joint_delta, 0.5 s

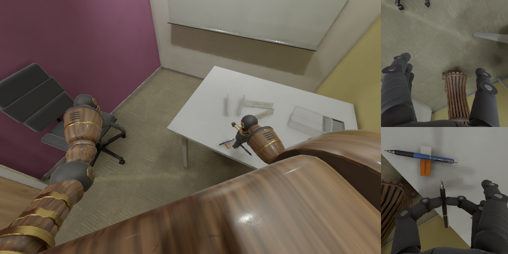R joints 1 29 86 23 -85 72, 453 -464 63, 3 -11 -99, 28 -95 11, 4, tips 0 -13 129, 23 79 145, 0 9 130, -23 84 143. L joints 48 0 44 0 -91 90, 699 236 178, 0 0 -100, 0 -100 0, 126, tips 0 76 145, 23 -74 147, 0 -74 147, -23 -74 147. Torso joints 890. Camera 120 -25 855, 56 -20 -80, -34 -94 0

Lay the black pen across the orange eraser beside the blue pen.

R475483550454528317496t500503498i500498501m500494497r500505497 L505501489501505501500
